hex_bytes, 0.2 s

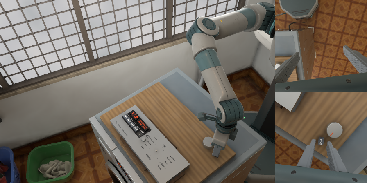R 242 973 505, 0 100 0, 46 0 89, 33. L 524 782 418, 0 100 0, 65 0 -76, 128. Camera 1049, -6 76 65, 100 8 0

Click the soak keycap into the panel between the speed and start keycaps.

7F9800808800800800BD9800800800800800800000
